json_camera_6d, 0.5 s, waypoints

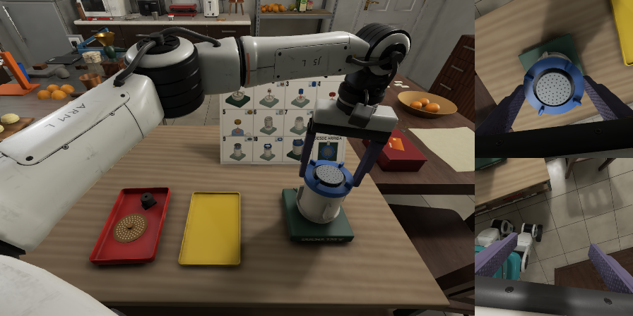R 391 96 51, 0 76 66, 89 30 -34, 128. L 204 37 489, 0 76 65, -97 -16 19, 104. Base. Head 27 41. Camera 509, 0 -76 -65
{"right": {"position": [0.391, 0.096, 0.051], "rotation": [0.453, -0.584, 0.673, 0.891, 0.297, -0.342], "gripper": 0.128}, "left": {"position": [0.204, 0.037, 0.489], "rotation": [-0.253, 0.633, -0.731, -0.967, -0.165, 0.192], "gripper": 0.104}, "base": [0.000, 0.000, 0.000], "head": [0.470, 0.714]}

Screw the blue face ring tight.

{"right": {"position": [0.392, 0.095, 0.051], "rotation": [0.453, -0.584, 0.674, 0.891, 0.297, -0.342], "gripper": 0.128}, "left": {"position": [0.204, 0.038, 0.490], "rotation": [-0.227, 0.637, -0.737, -0.974, -0.148, 0.172], "gripper": 0.119}, "base": [0.000, 0.000, 0.000], "head": [0.470, 0.714]}
